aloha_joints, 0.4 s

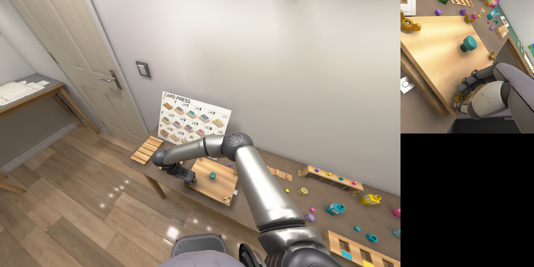R joints 87 1 64 83 99 100 13, 388 25 867, 0 0 -100, -36 -93 0, 14, tips 10 25 104, 20 51 105, 6 53 106, -8 35 50. Torso joints 824. Base. Head -5 49. Camera 129 -7 1494, 66 -6 -75, -9 -100 0
[1.523, 0.015, 1.123, 1.449, 1.722, 1.749, 0.223, 0.17, 0.010, 0.025, 0.104, 0.020, 0.051, 0.105, 0.006, 0.053, 0.106, -0.008, 0.035, 0.050, 0.824, 0.000, 0.000, 0.000, -0.088, 0.850]

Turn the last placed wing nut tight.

[1.452, 0.133, 1.219, 1.326, 1.980, 1.667, 0.717, 0.00, 0.014, 0.027, 0.104, 0.020, 0.052, 0.105, 0.005, 0.051, 0.105, -0.008, 0.035, 0.053, 0.824, 0.000, 0.000, 0.000, -0.087, 0.850]
